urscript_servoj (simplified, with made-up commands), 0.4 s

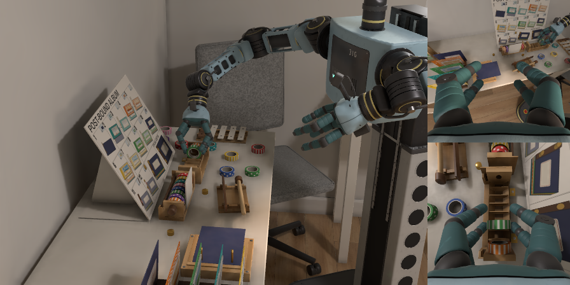R joints 56 64 -73 100 -80 46 -133, 512 -191 62, 27 59 -77, 91 -42 -1, 35, tips 19 -26 131, 19 26 131, -19 27 131, -19 -27 131. L joints 62 126 -59 132 149 -39 38, 401 329 317, 65 -54 -53, -64 -77 0, 56, tips 19 36 131, 19 -36 131, -19 -36 131, -19 36 131. Torso joints 683. Base. Camera 942 1350 814, -28 -87 -42, -95 31 0
right: servoj([0.9830, 1.1192, -1.2803, 1.7460, -1.3945, 0.8017, -2.3154])
right: rq_move(174)
right: set_thumb([0.019, -0.026, 0.131])
right: set_index([0.019, 0.026, 0.131])
right: set_middle([-0.019, 0.027, 0.131])
right: set_ring([-0.019, -0.027, 0.131])
left: servoj([1.0888, 2.2017, -1.0248, 2.3027, 2.6092, -0.6890, 0.6582])
left: rq_move(126)
left: set_thumb([0.019, 0.036, 0.131])
left: set_index([0.019, -0.036, 0.131])
left: set_middle([-0.019, -0.036, 0.131])
left: set_ring([-0.019, 0.036, 0.131])
set_torso([0.683])
set_base([0.000, 0.000, 0.0000])

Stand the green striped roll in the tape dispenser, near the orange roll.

right: servoj([0.9646, 1.1090, -1.2864, 1.7291, -1.3989, 0.7839, -2.3313])
right: rq_move(120)
right: set_thumb([0.019, -0.038, 0.131])
right: set_index([0.019, 0.038, 0.131])
right: set_middle([-0.019, 0.016, 0.127])
right: set_ring([-0.019, -0.018, 0.128])
left: rq_move(125)
left: set_thumb([0.019, 0.037, 0.131])
left: set_index([0.019, -0.037, 0.130])
left: set_ring([-0.019, 0.037, 0.131])
